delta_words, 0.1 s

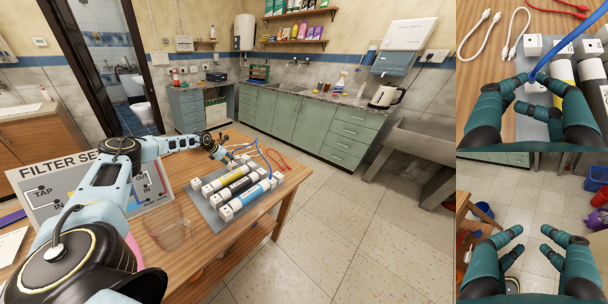R 594 259 71, 41 74 53, 79 0 -61, 26, tips 18 -21 131, 19 21 131, -19 21 131, -19 -20 131. L 4 491 643, 53 77 36, 57 -1 -82, 8, tips 19 12 130, 19 -12 130, -19 -37 131, -19 -19 108. Base. Head 37 34. Camera 571, 0 57 82, 100 0 0

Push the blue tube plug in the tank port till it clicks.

R right 0i500500500m500500500r500499500 L down 8 tipaway 0 close 8t500477488i500535476m500500500r500500500 B500500500 E499500
